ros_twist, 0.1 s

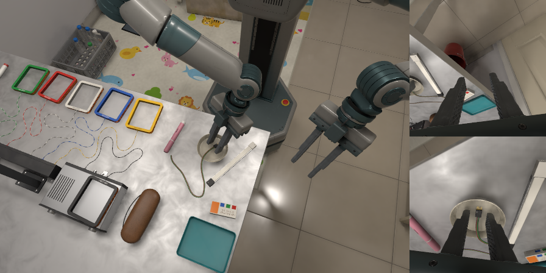R 592 36 21, 35 -20 -91, 48 88 0, 30. L 596 292 128, 45 -21 -87, 42 91 0, 44. Camera 889 182 788, -37 -22 -90, -41 91 -6

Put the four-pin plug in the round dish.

right_twist: {linear: {x: 0.001, y: -0.005, z: 0.103}, angular: {x: 0.00, y: 0.00, z: 0.00}}
right_gripper: {position: 0.030}
left_twist: {linear: {x: 0.000, y: 0.000, z: 0.000}, angular: {x: 0.00, y: 0.00, z: 0.00}}
left_gripper: {position: 0.044}
